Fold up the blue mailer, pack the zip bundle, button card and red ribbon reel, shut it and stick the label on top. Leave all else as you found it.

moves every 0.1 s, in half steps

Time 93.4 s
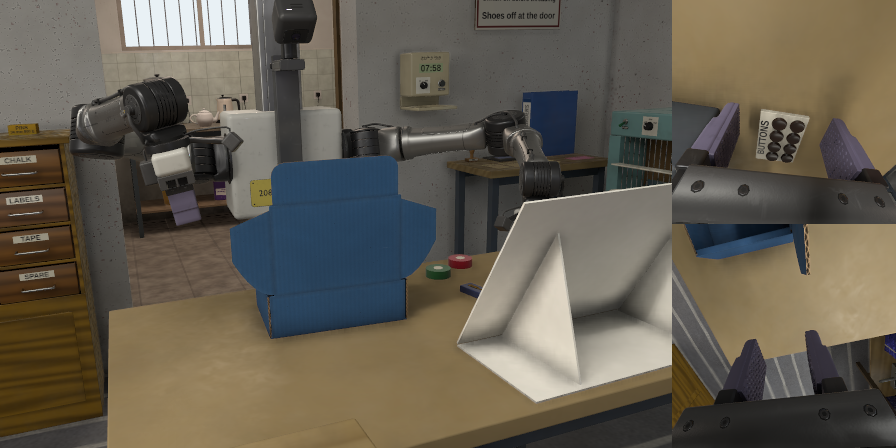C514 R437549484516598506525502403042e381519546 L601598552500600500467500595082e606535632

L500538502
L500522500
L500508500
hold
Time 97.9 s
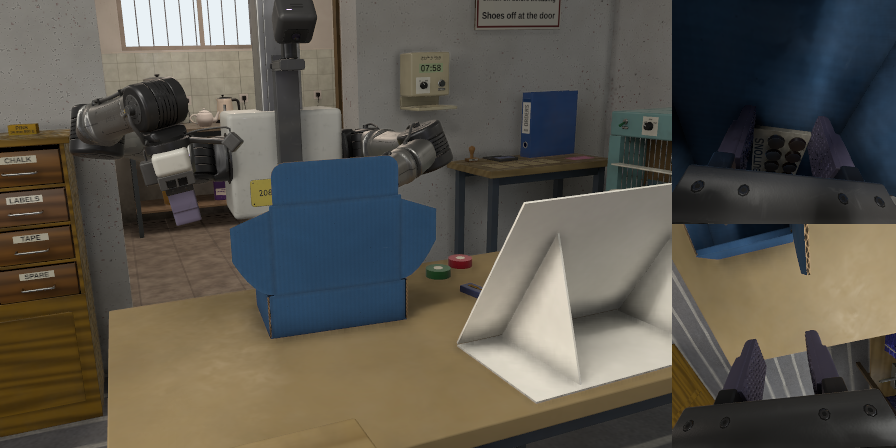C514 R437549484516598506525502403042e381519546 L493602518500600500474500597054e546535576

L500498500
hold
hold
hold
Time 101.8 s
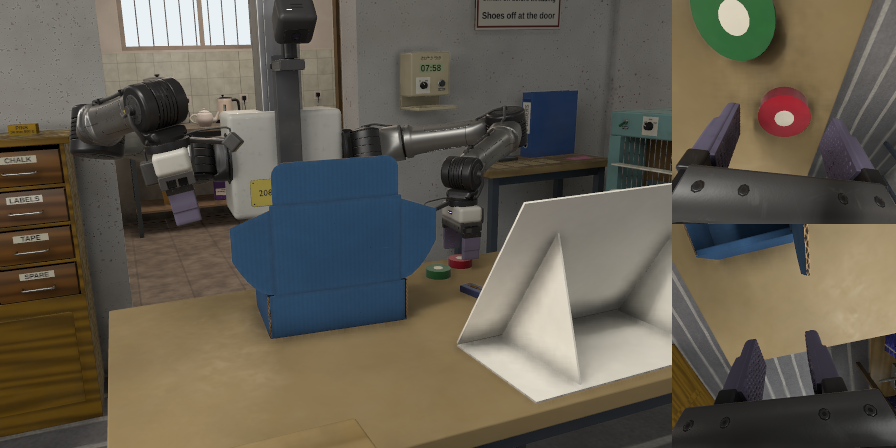C514 R437549484516598506525502403042e381519546 L566597576500600500474500597081e609533643

L497532496
L498524498
L500512500
hold
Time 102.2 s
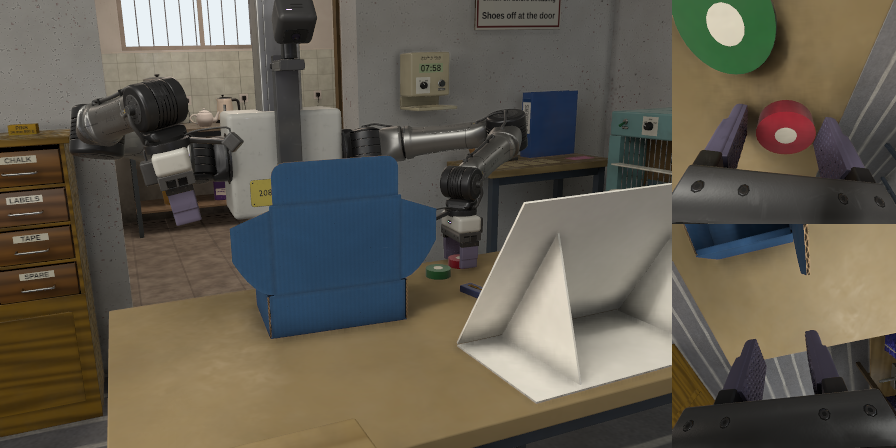C514 R437549484516598506525502403042e381519546 L566602575500600500474500597064e609535641

L500502500
hold
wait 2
L500500500500500500497
L500500500500500500497
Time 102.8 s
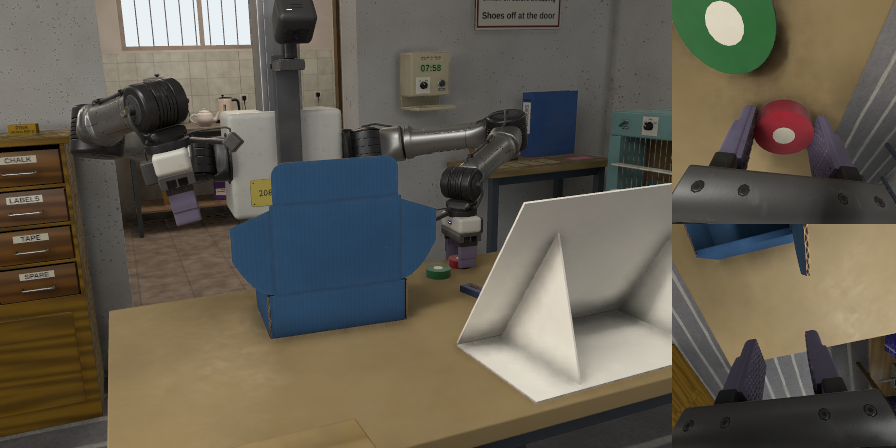C514 R437549484516598506525502403042e381519546 L566602575500600500474500597053e609535641

L500500500498500500497
L500500500498500500497
L500500500500500500500
L500492500
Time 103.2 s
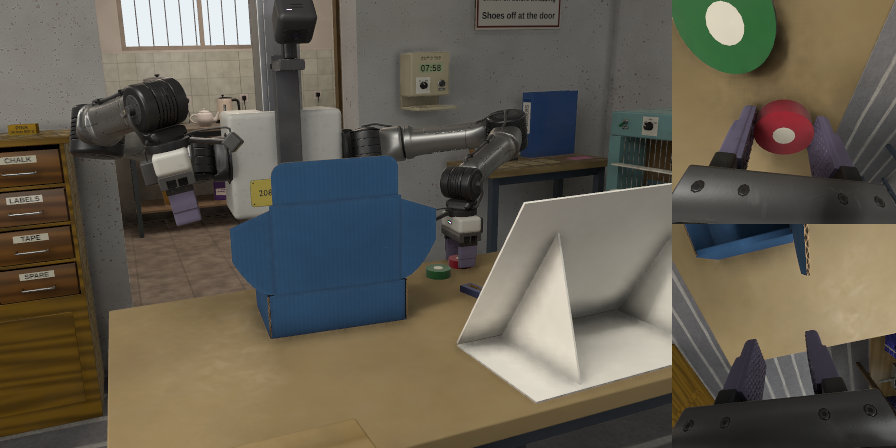C514 R437549484516598506525502403042e381519546 L566602575500600500474500597053e609535641

L500476500
L495454493e495476497
L484432478
L466430449
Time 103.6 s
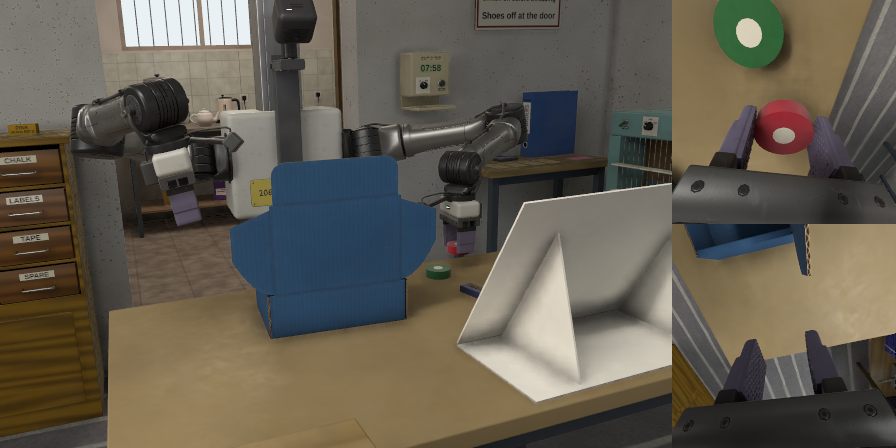C514 R438549485516598506525502403042e381518546 L564591572500600500474500597053e608530640

L442444416
L424458390e441462384
L414462378e423466372
L412462374e414474378
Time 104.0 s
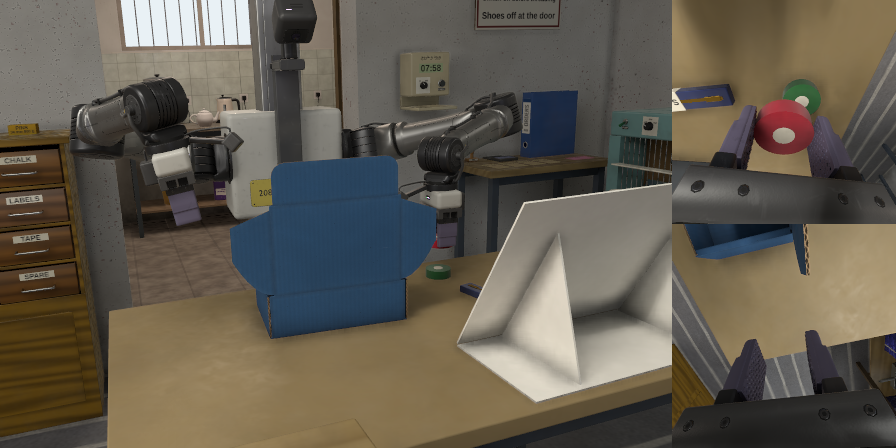C514 R437549484516598506525502403042e381519546 L548581549500600500475500597053e597523618

L410464378e405482385
L402470388e399488394
L390478406e394492405
L373486427e392496418
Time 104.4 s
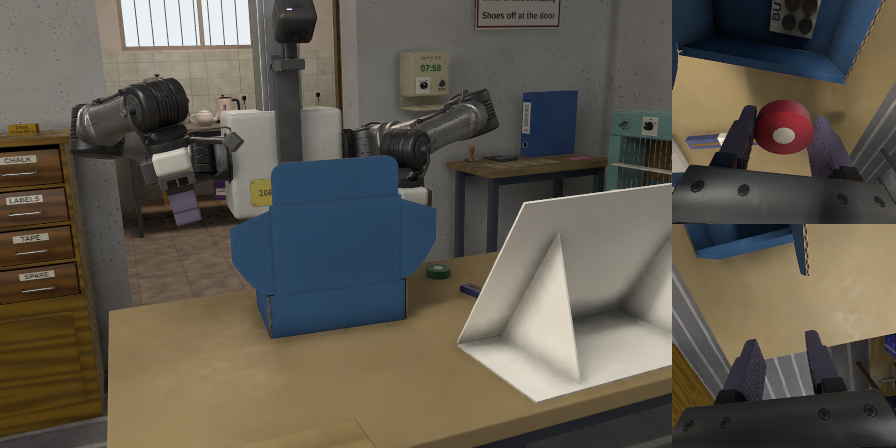C514 R437549484516598506525502403042e381519546 L526575526500600500474500597053e576520595

L360496447e390500428
L350502461e383502435
L347504465e378510442
L357510468e379516452
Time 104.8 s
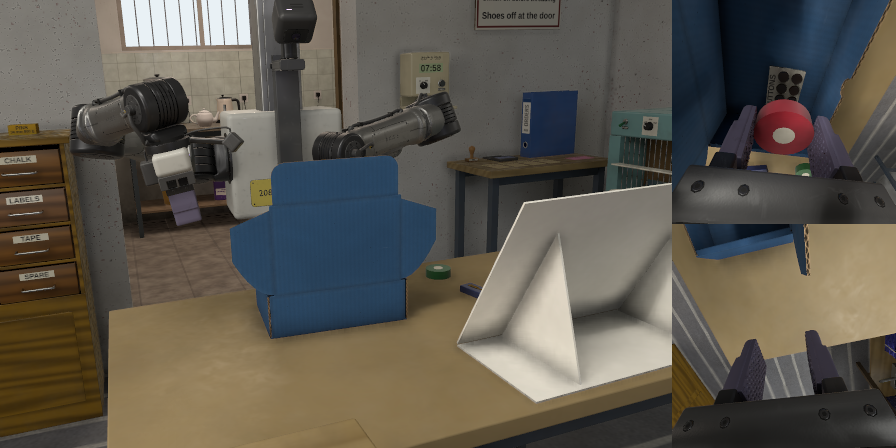C514 R437549484516598506525502403042e381519546 L495575518500600500475500597053e551521581

L374522473e389524463
L412550479e417532474
L456586491
L490602498
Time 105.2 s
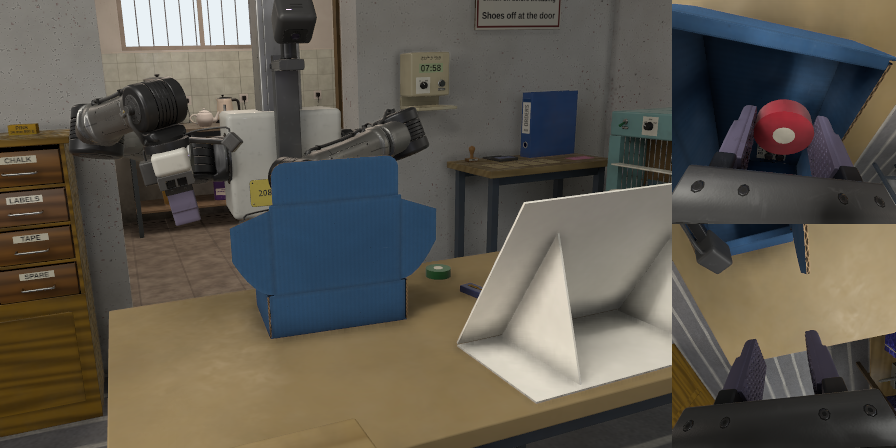C514 R437549484516598506525502403042e381519546 L478588514500600500474500597053e533528574

L502594500
L502568500
L502538500
L502516500
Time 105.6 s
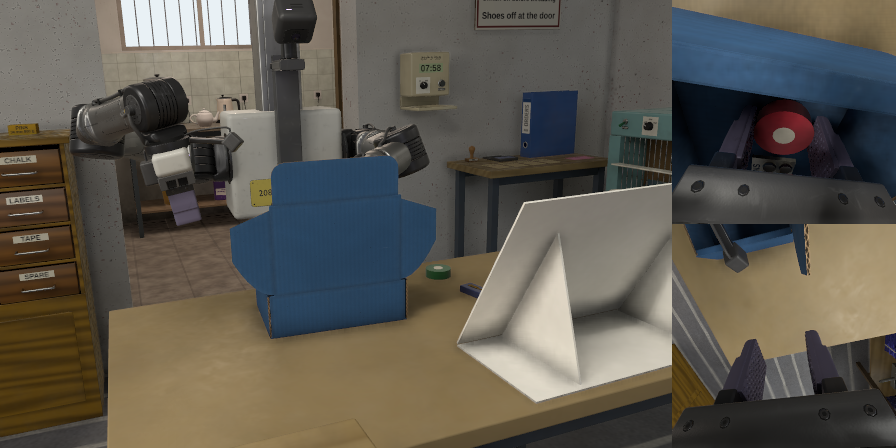C514 R437549484516598506525502403042e381519546 L479601514500600500475500597053e533537573

hold
hold
L500500500
hold
L500500500500500500514
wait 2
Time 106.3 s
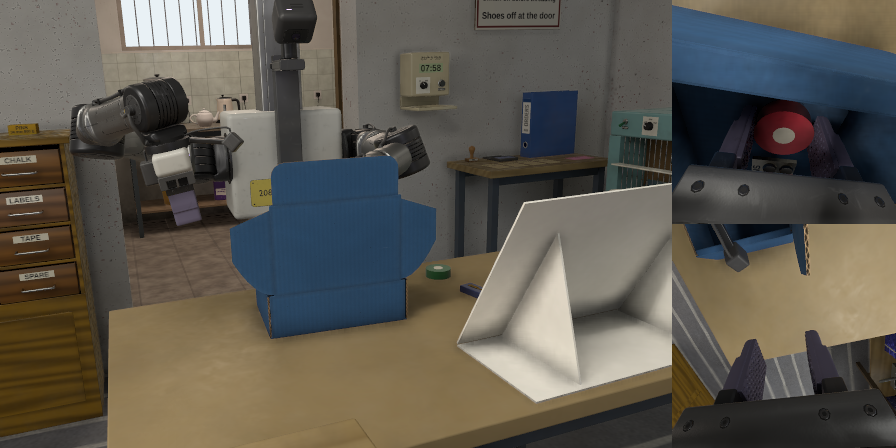C514 R437549484516598506525502403042e381519546 L479601514500600500474500597053e533537573

hold
hold
hold
L500498500
L500496500
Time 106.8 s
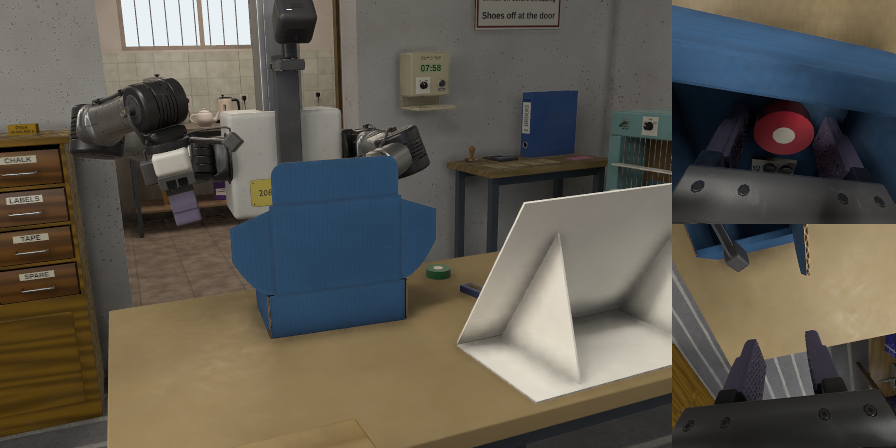C514 R437549484516598506525502403042e381519546 L479601514500600500474500597067e533537573

L500494500
hold
L500476500e498478502
L500442500
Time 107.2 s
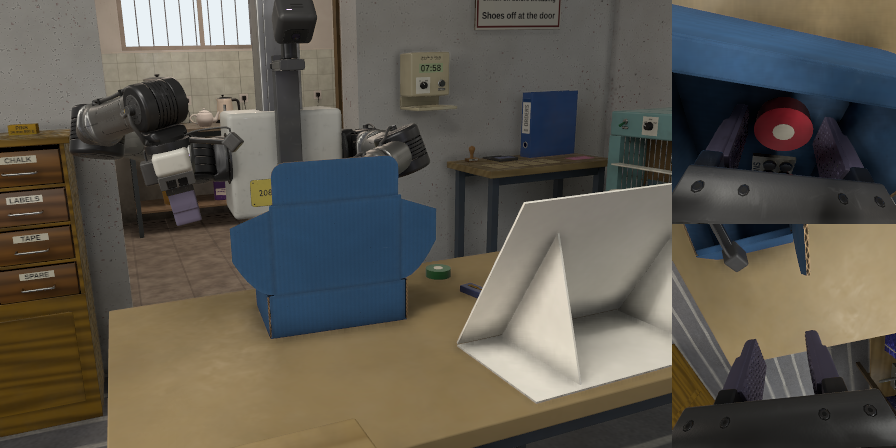C514 R437549484516598506525502403042e381519546 L479599514500600500474500597067e533535573

L502408498
L506388499
L536402509e531440517
L582440522
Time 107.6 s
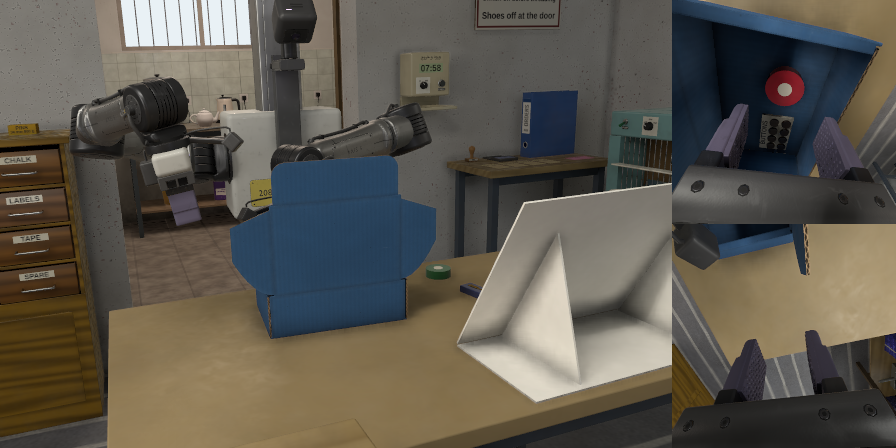C514 R437549484516598506525502403042e381519546 L481578515500600500474500597067e536524576

L624476531
L646492538e627486547
L652498539e624488558
L650500539e615496561
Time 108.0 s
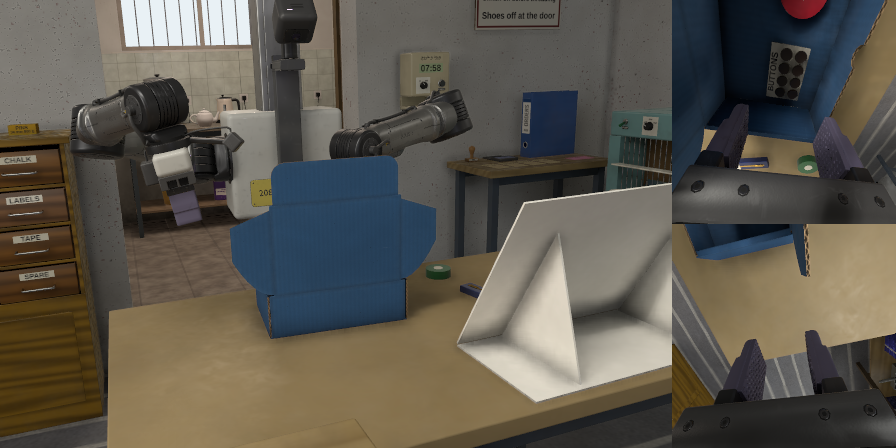C514 R438549484516598506525502403042e381519546 L510574522500600500474500597067e561519586

L642504528502512500500e598506560
L632506514500528500500e579514550
L623512495500552500500e556524536
L617518474500576498500e535532519
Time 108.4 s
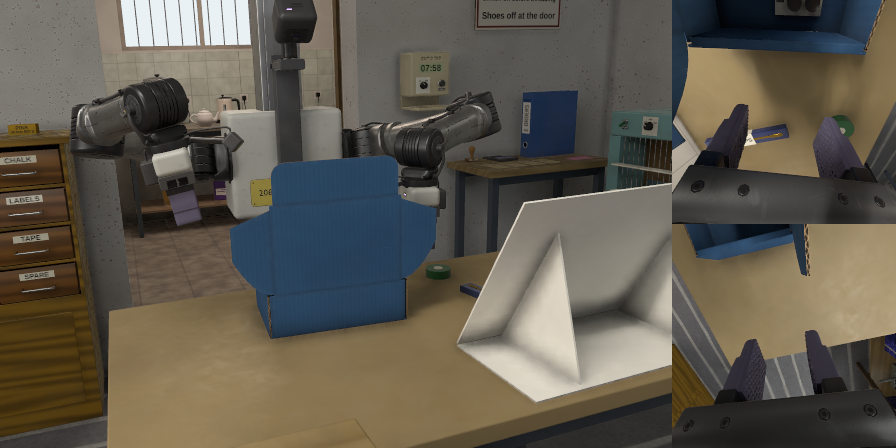C514 R437549484516598506525502403042e381519546 L539576526500600500495500600067e579522597

L609524461500592498500e517534503
L602524456500596498500e505534495
L595526459500590500500e498536488
L583530463500582500500e492532487
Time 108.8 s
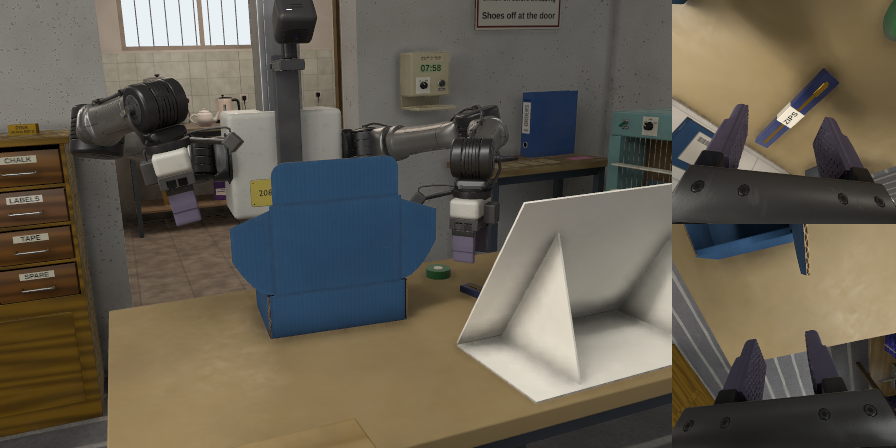C514 R437549484516598506525502403042e381519546 L561581517499600500558500582067e581530597

L566542469500568498500
L547558476498548498500
L526562486498530498500
L511552492
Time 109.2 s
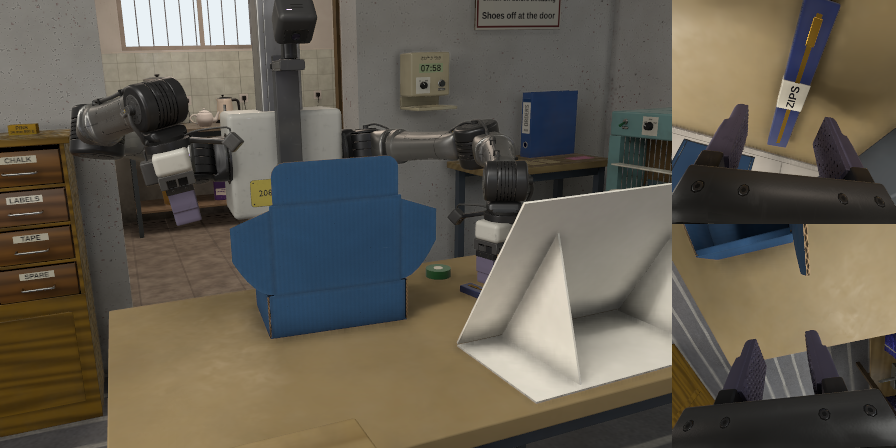C514 R437549484516598506525502403042e381519546 L572592513500600500584500555067e580538594

L504534497500504500500
L500516498
hold
hold
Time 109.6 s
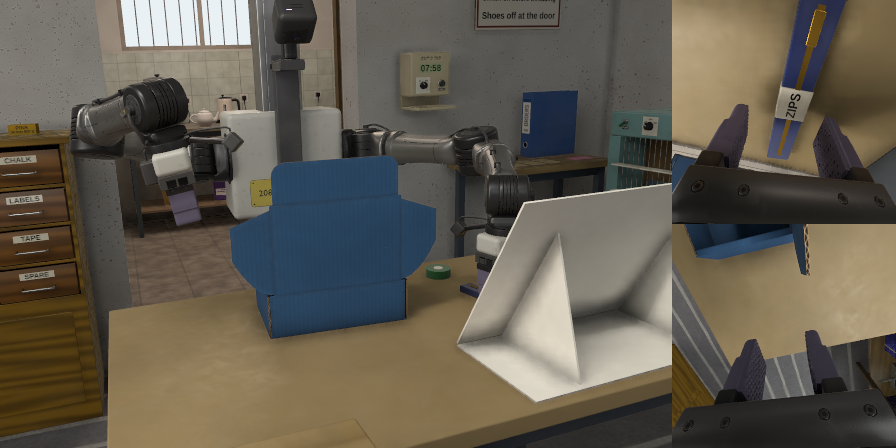C514 R437549484516598506525502403042e381519546 L573596512500600500585500553067e579540593

hold
L505520503500500500460
L507538507500502500460
L505536507500502500460
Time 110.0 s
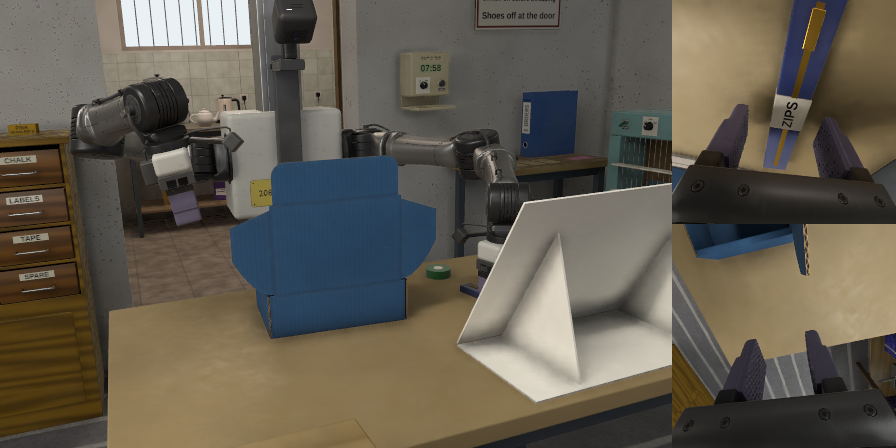C514 R437549484516598506525502403042e381519546 L573601513500600500585500552067e580542594

L502520502
hold
L500502500500500500469
hold
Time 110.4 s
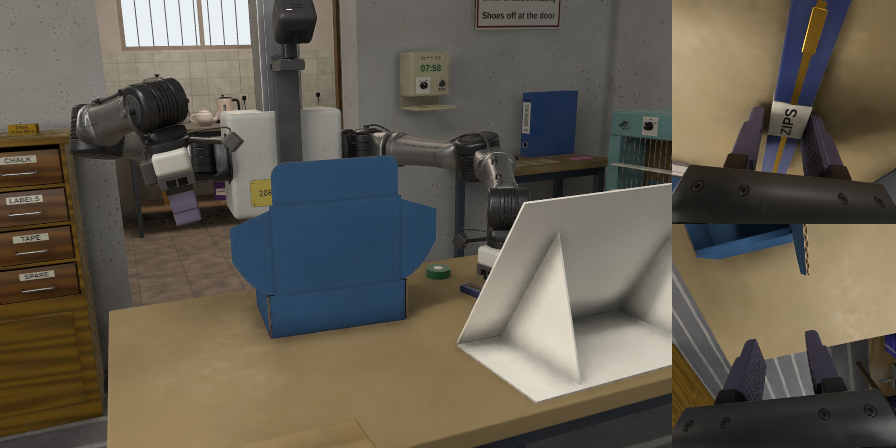C514 R437549484516598506525502403042e381519546 L574602513500600500585500552035e580544594

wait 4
L500500500500500500497
hold
hold
L500484498
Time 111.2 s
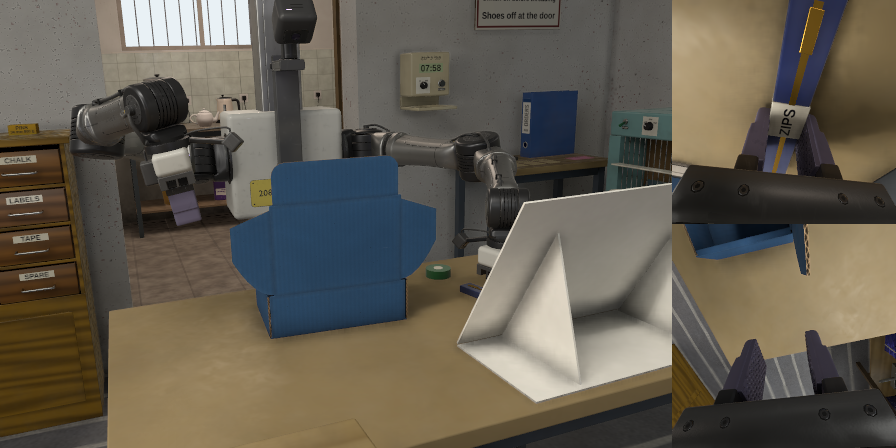C514 R437549484516598506525502403042e381519546 L574602513500600500585500552029e580544594

L498466500500498500500e500474502
L491442505500488500500
L482430513500472500500
L466434526498446500500
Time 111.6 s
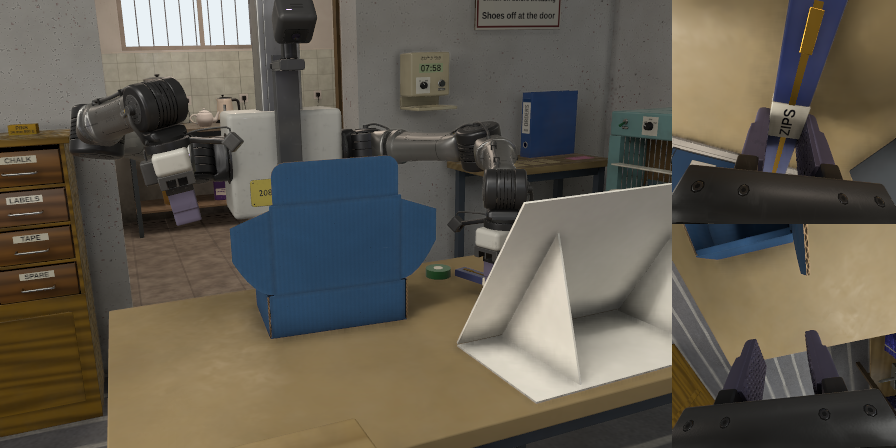C514 R437549484516598506525502403042e381519546 L572592515500600500580500561029e581537596

L451446536496424503500
L440454544496410503500e523458531
L434458547496404503500e516454526
L426460542496402503500e504454516
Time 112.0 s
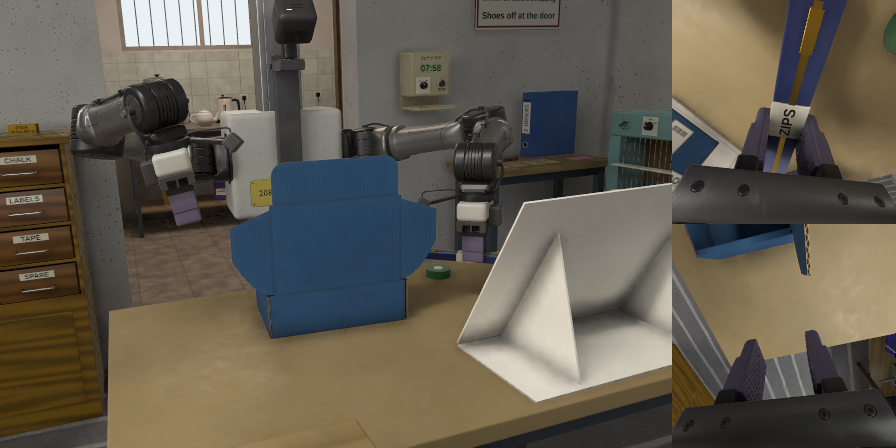C514 R437549484516598506525502403042e381519546 L560581523500600496530503595029e586528602

L416462533498406502500
L407472512498430502500
L399484487498454502500
L383494462500478502500e423488437
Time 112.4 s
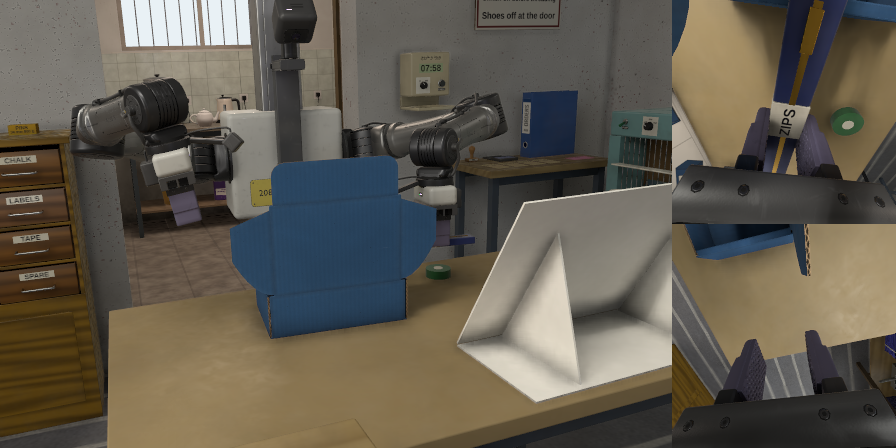C514 R437549484516598506525502403042e381519546 L541575526502600495478505597029e581522599

L365498442e397494423
L356500433500500500500e378504420
L358504433e371514427
L373516441e377524440
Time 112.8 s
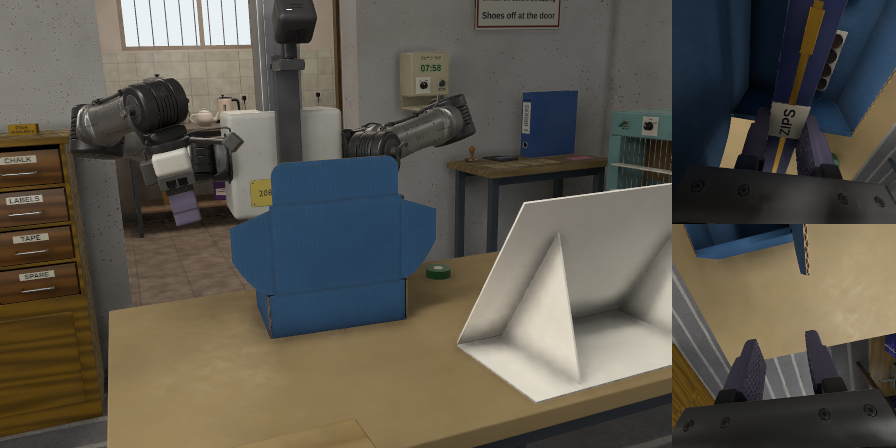C514 R437549484516598506525502403042e381519546 L512575513501600495475505597029e557522582

L399534451e396534455
L440570467e435548472
L477598481e471556484
L501600492e493554491
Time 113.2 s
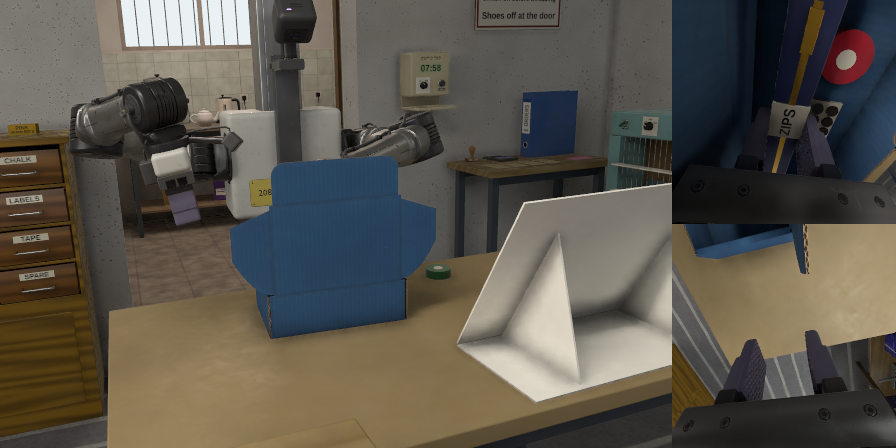C514 R437549484516598506525502403042e381518546 L497588505501600495475505597029e541532575

L506584497
L504552497
L502528498
hold
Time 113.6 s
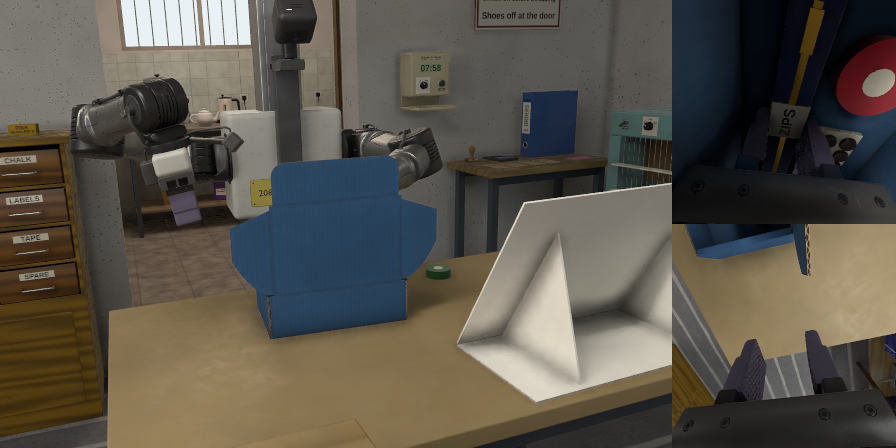C514 R437549484516598506525502403042e381519546 L497601505501600495475505597029e541539574

L502504500
hold
hold
L500500500500500500513
hold
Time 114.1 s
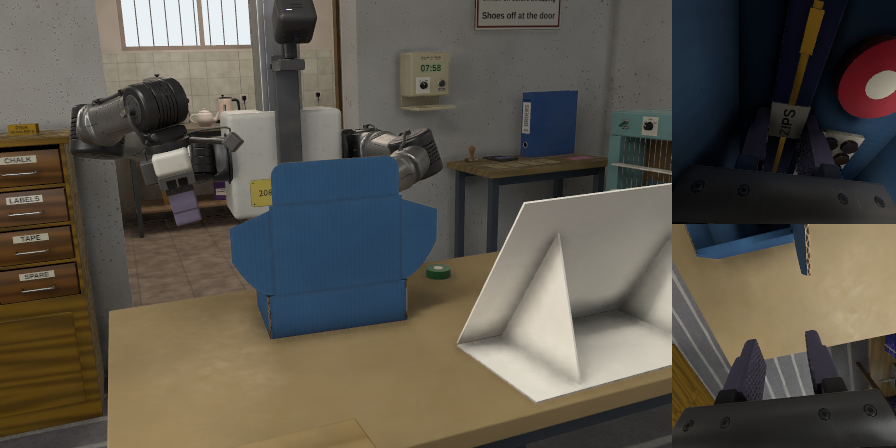C514 R437549484516598506525502403042e381519546 L497601505501600495475505597029e541539574

L500498500
hold
hold
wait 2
L500498500
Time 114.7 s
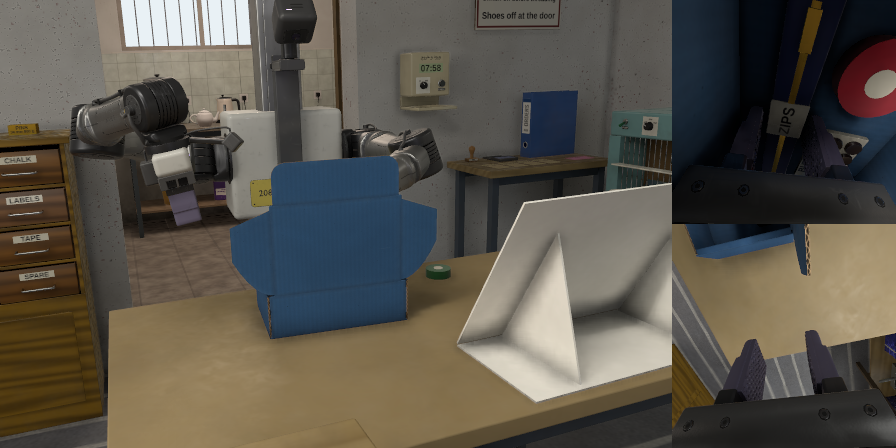C514 R437549484516598506525502403042e381519546 L497601505501600495475505597042e541539574

L500496500
L500496500
L500490500
L497456509
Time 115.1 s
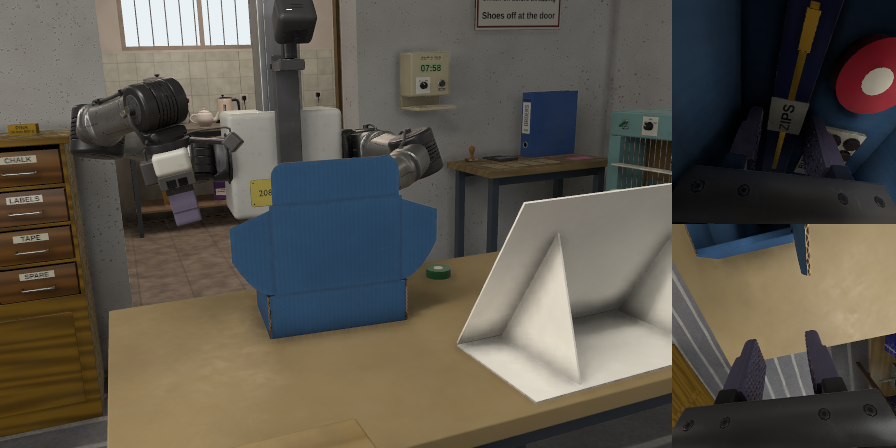C514 R437549484516598506525502403042e381519546 L497599505501600495475505597042e541538574

L497418517e513446508
L499392522e519428515
L508382527500500502500e527428520
L547392527501500506500e558442532
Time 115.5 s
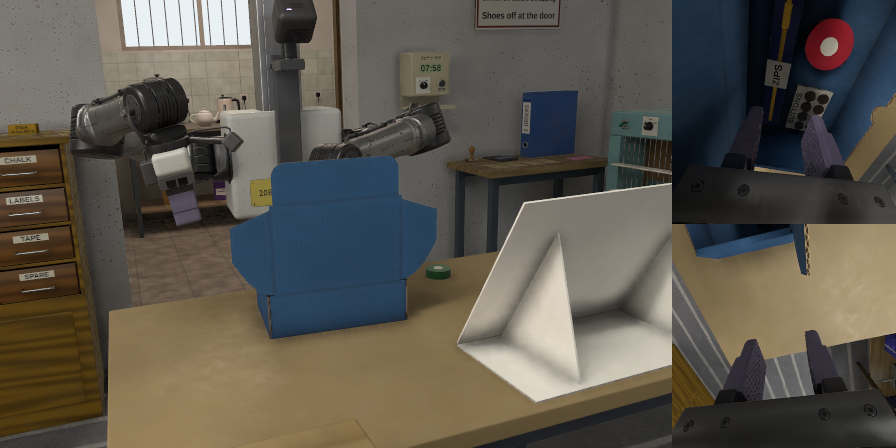C514 R437549484516598506525502403042e381519546 L498576510500600495475505597042e545525577

L589408527502500510500e583456542
L621420526502500514500e599470551
R504500499 L632420526502500514500e595476554
R514500496 L631426522504500514500e581480554
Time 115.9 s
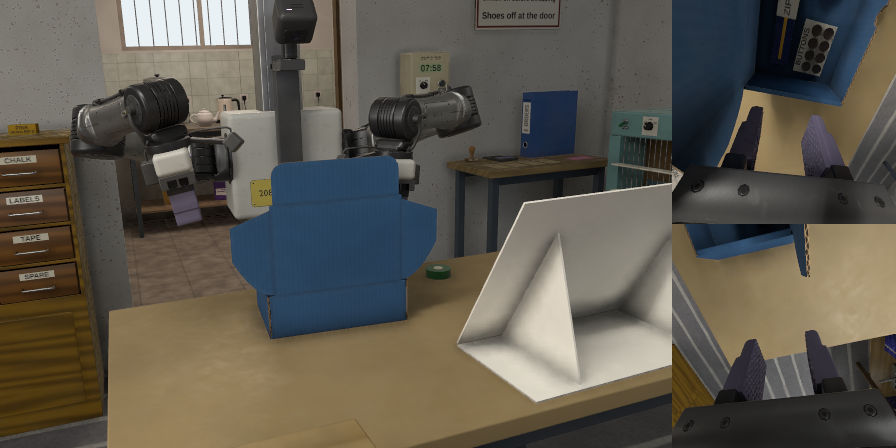C514 R438549484516598506525502403042e382519546 L524559516491600496474502597042e564518588

R525500490 L619432512504500514500
R546500485 L598450477502500512500
R560500481 L572468444501500508500
R554498482 L541488437501500504500
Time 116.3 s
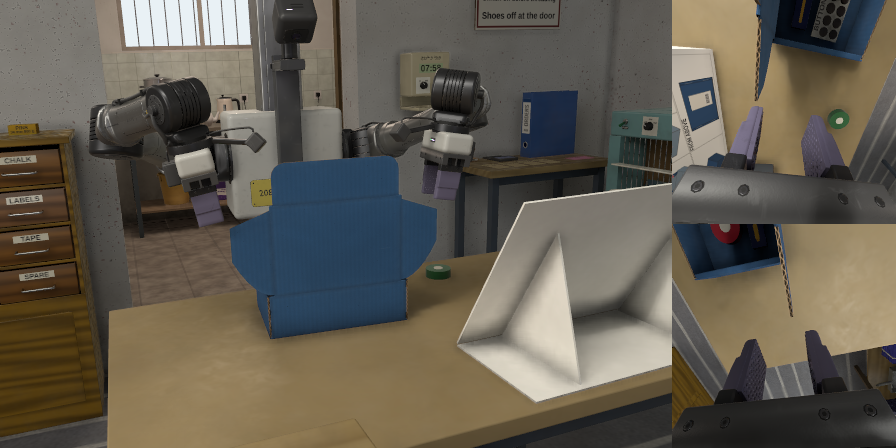C514 R448549481516598506526502403042e391519543 L543549510483599497475498597042e569517591

R534498487 L516496449
R516500496 L504504471500500500500
hold
hold
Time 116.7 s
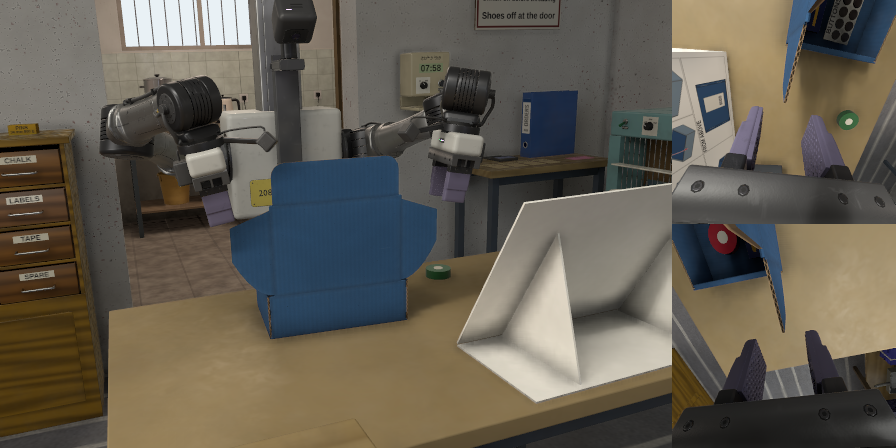C514 R451549480516598506525502403042e397519542 L544549504482598498475498597042e561519585

hold
R508518501500500500460 L489516496500500500460
R517534503500500500460e500508498 L478534491500500500460
R519544507500502500460 L472544490500502500460
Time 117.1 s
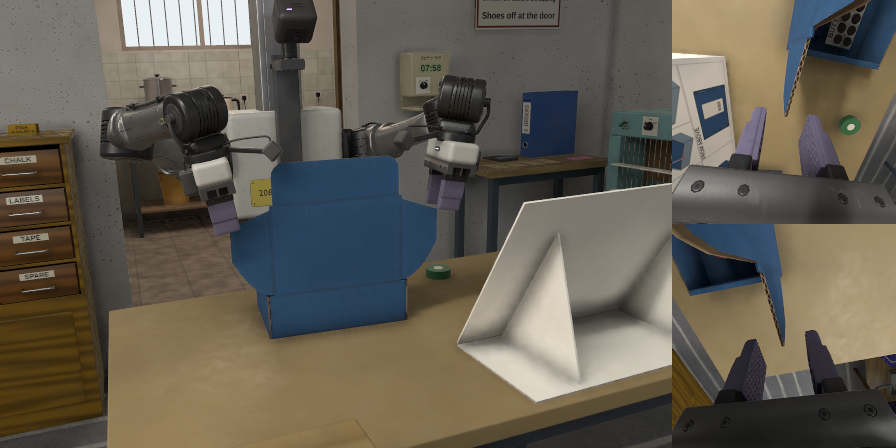C514 R454554480516598506525502403040e397520542 L541554503483598497475498597031e560521585

R517538507 L474540492500502500464
R511524504500500500464 L485524494
hold
R502500500 L500500500
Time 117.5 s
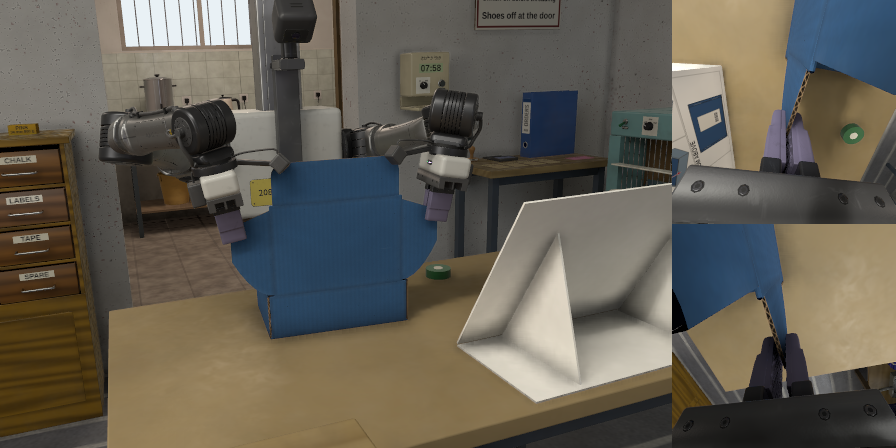C514 R455558481516598506525502403004e397522542 L539558502482598498476498597003e560523583

L500500500
hold
hold
R499500508500516500500 L497500509500484500500e514488510
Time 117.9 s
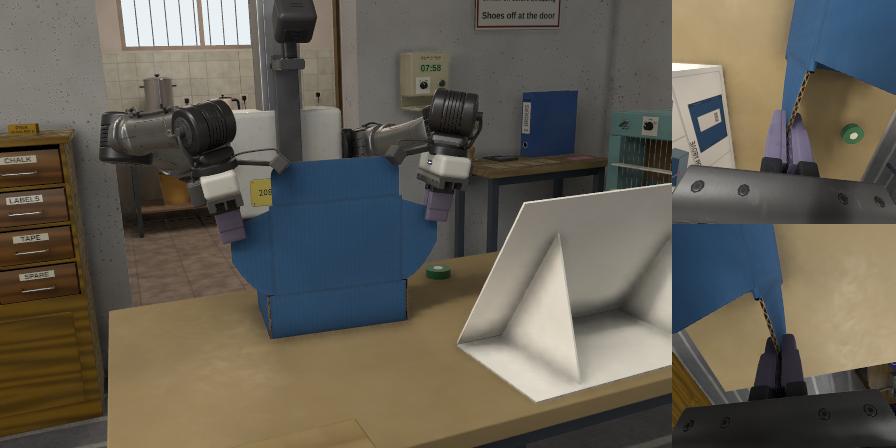C514 R455558481516598506524502403002e397522541 L539558502482598497475498597002e560523584

R499500518500534500500 L495500517500466498500
R499500533498556500500 L486500528498442498500
R503500544496576499500e446474517 L478500538498424498500
R508502553496590499500e449466522 L466502542496410499500
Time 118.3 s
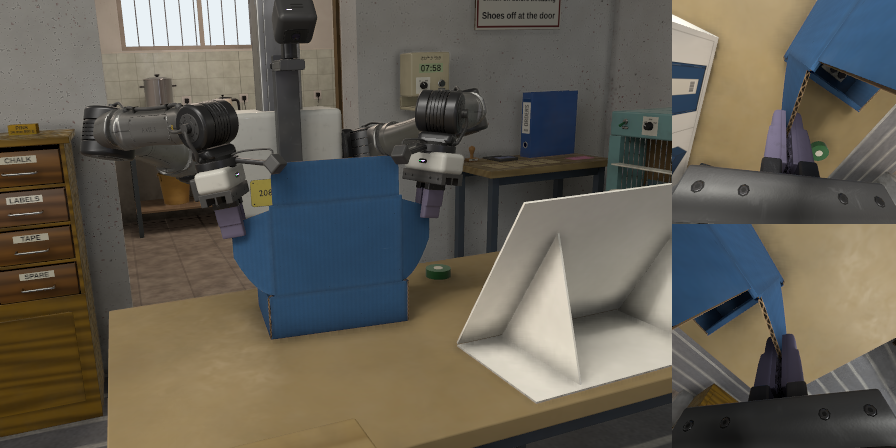C514 R455558488517598495478499402002e388519544 L536558509487598488434501575002e568519590

R517504556493596497500e463462522 L458502541494404499500
R526504553493598495500 L451504536492402501500
R532506548493598493500 L448506528492402503500e488454514
R537508543490594489500 L447508520488406504500e475454506
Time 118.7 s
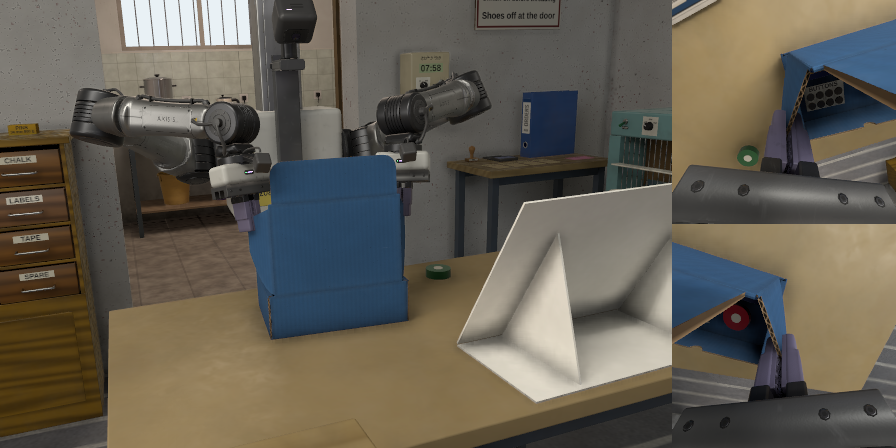C514 R461559499512597479419497442002e383512548 L526559516499597476401503512002e571510595

R536510539488586488500 L450510518484414504500e470460501
R528516536481568485500 L458516519476432504500e479466505
R517522534473546484500 L469520521470454501500
R504534536459524484500 L480534529457476495500
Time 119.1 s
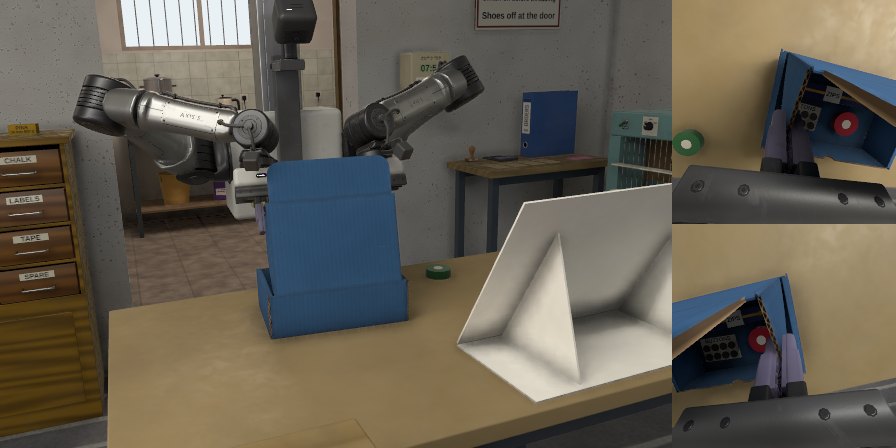C514 R466563506509590458402502482002e385506550 L518563520512590459405499469002e567503597

R494548539447508484500 L487546536446492488500
R490558538441502485500 L492556538441498485500
R493560531441500485500 L493558533441498485500
R495554521449500486500 L493552521448500488500
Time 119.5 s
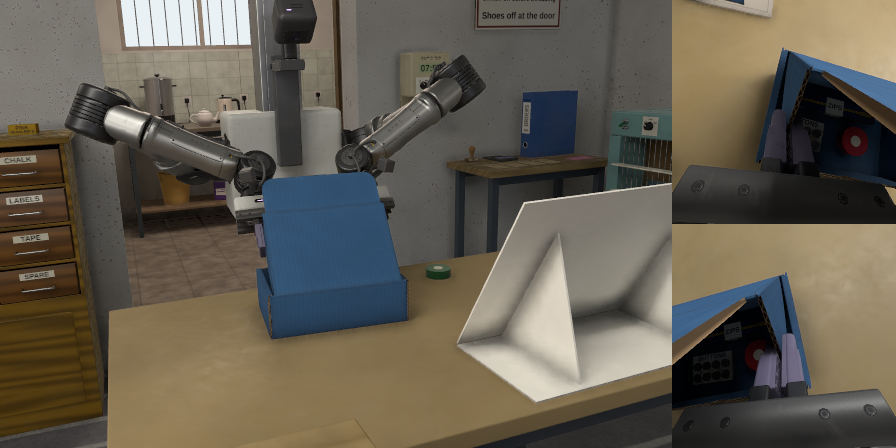C514 R464574514518563424402505481002e381510549 L516574527521563425405495469002e567502597

R498542512460500488500e513546478 L496540511460500492500
R499524506476500492500e514526488 L497522505475500496500
R500510500e507512495
R500502498498500500500
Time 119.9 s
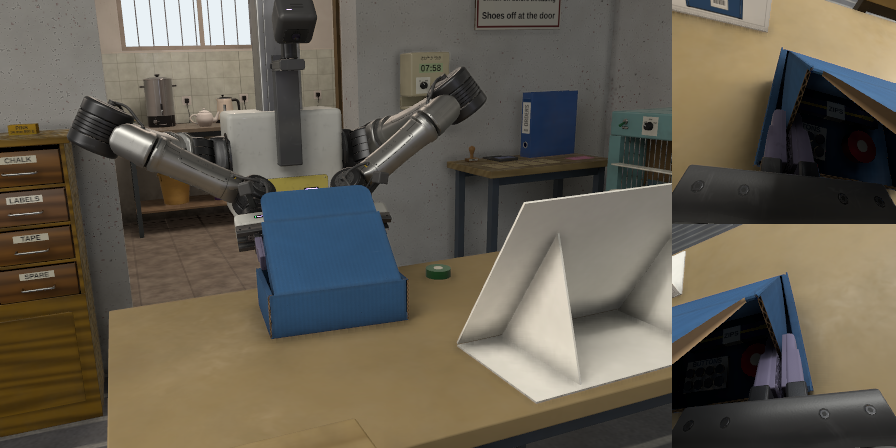C514 R464579515520550416402507480002e383516546 L515579528523550417405493470002e567509593

L500498498
hold
L500500500500500500516
hold
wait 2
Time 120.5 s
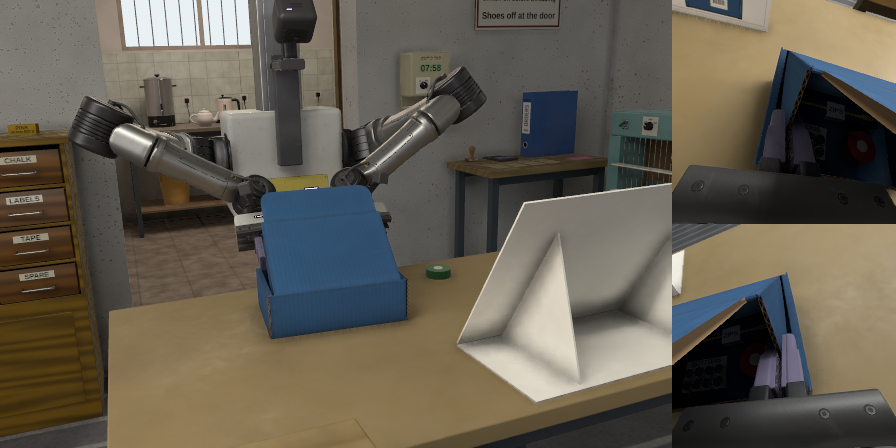C514 R464579515520550416402506480002e383516546 L515579528523551417405493470008e567509593

hold
hold
hold
L498498502
hold
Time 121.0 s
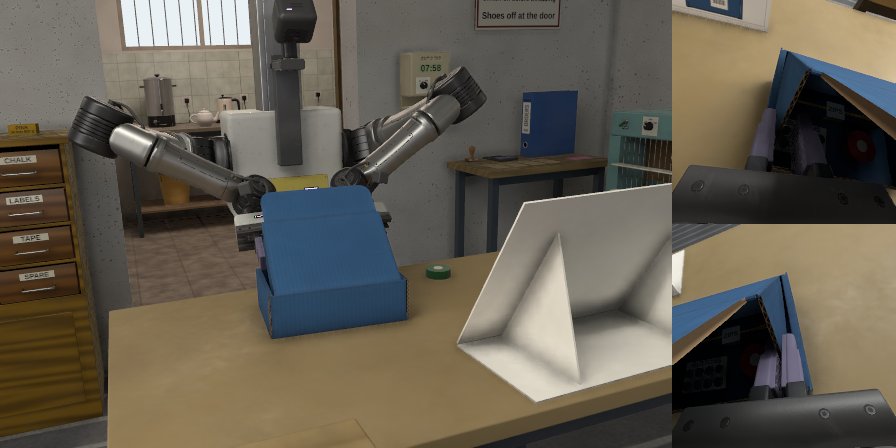C514 R464579515520550416402506480002e383516546 L515579529523551417405493470019e567509593

L499498504
L499500504
L494496523509500503500e502484510
L489490548523502506500e508468523
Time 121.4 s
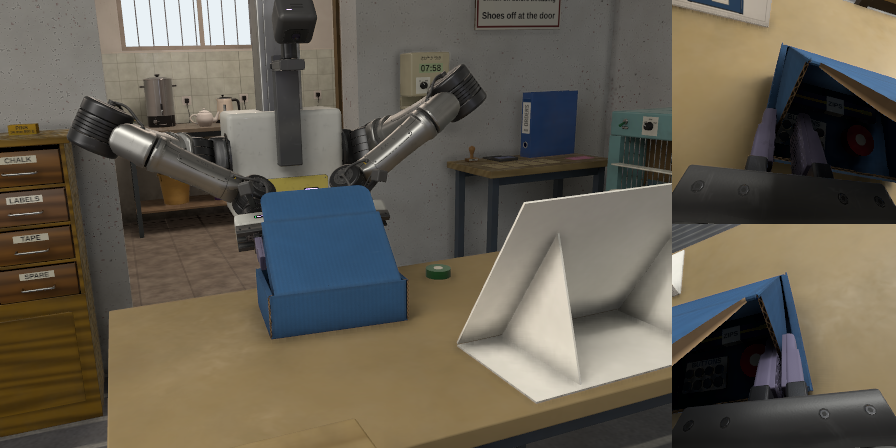C514 R464579515520550416402506480002e383516546 L514578532522554419405493470018e567508594

L517480560534502509500e538458551
L561470555538502510500e567458581
L561440541536504509500e559444592
L527404530535506505500e523430583
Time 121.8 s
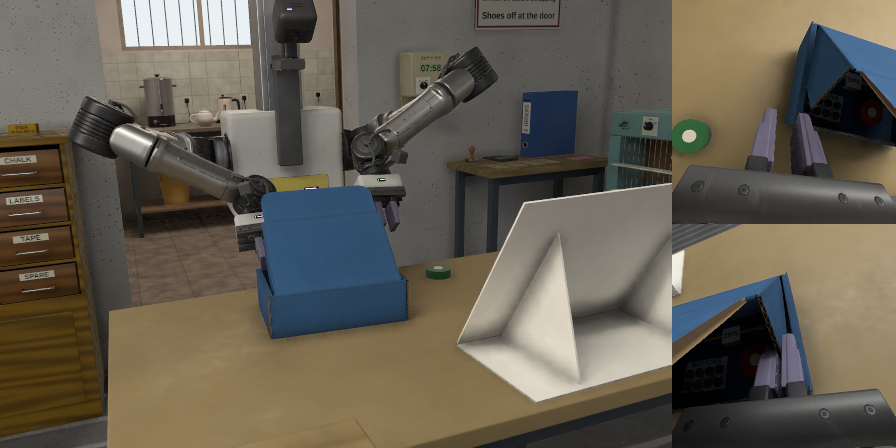C514 R464579515520550416402506480002e383516546 L523568543516574435404495471018e577498608

R500500500 L493380521533508501500e494428566
L476376516531508501500e481438547
L448404504522506501500e459452510
L413442489514502500500e431464470
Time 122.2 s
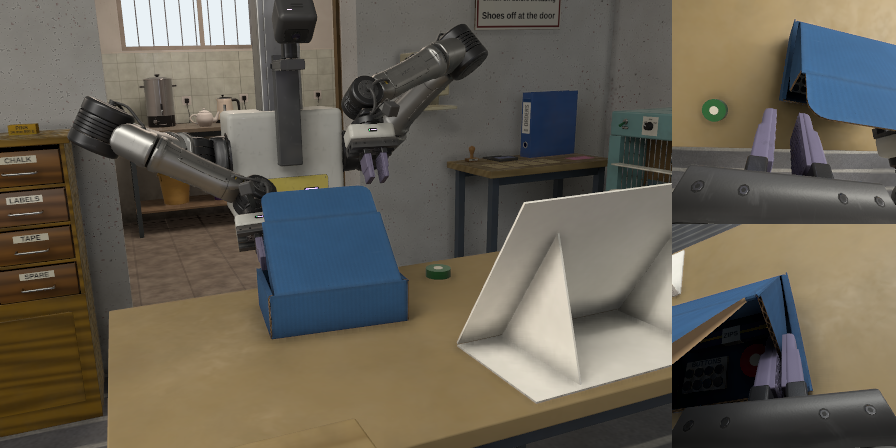C514 R464579515520550416402506481002e383516546 L515546545512586450403500475018e573485618

L385476477508500499500e406474444
L372492471e393482438
L384504469e400494443
L408510468e420504452
